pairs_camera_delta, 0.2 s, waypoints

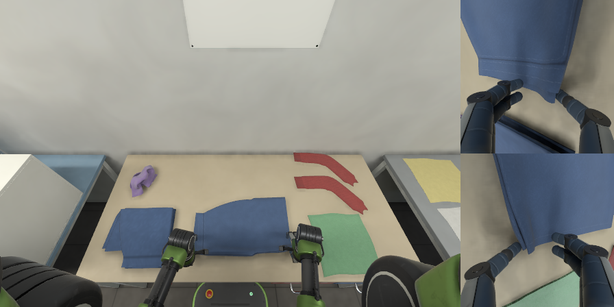R 283 423 876, 0 26 96, 0 -96 26, 48, tips 0 -34 146, 12 31 146, -12 31 146. L -172 430 870, 0 23 97, 0 97 -23, 49, tips 0 36 146, 12 -30 147, -12 -31 147. Base. Head 0 52. Camera 1761, 0 -62 -78

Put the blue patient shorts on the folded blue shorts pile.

R: position x=+15 y=+1 z=-3 rotation rx=-1.5 ry=+0.0 rz=+0.0 grip=-1 thumb thumb_x=+0 thumb_y=+1 thumb_z=-1 index index_x=+0 index_y=+0 index_z=+0 middle middle_x=+0 middle_y=+0 middle_z=+0 | L: position x=-16 y=+2 z=-4 rotation rx=-1.0 ry=+0.0 rz=+0.0 grip=+1 thumb thumb_x=+0 thumb_y=+0 thumb_z=-1 index index_x=+0 index_y=+0 index_z=+0 middle middle_x=+0 middle_y=+0 middle_z=+0 | base forward=+0 left=+0 turn_left=+0.0 | head pan=+0.2 tilt=+0.0
